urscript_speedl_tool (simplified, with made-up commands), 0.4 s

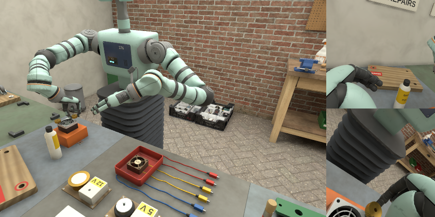R -378 430 752, 0 100 0, 73 0 69, 10, tips 13 24 104, 13 56 105, 5 38 52. L -213 326 650, -71 58 40, 49 0 87, 73, tips 13 4 105, 18 -82 106, 4 -82 105. Base. Camera 544, 1 45 89, 100 -3 0

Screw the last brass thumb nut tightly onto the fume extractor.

right: speedl(in_tool([-0.003, -0.001, 0.020, 0.00, 0.00, 0.00]), a=5)
right: rq_move(255)
right: set_thumb([-0.002, -0.001, 0.002])
right: set_index([0.000, 0.000, 0.000])
right: set_middle([0.000, 0.000, 0.000])
left: speedl(in_tool([0.000, 0.000, 0.000, 0.00, 0.00, 0.00]), a=5)
left: rq_move(24)
left: set_thumb([0.000, 0.000, 0.000])
left: set_index([0.000, 0.000, 0.000])
left: set_middle([0.000, 0.000, 0.000])
set_base([0.000, 0.000, 0.000])
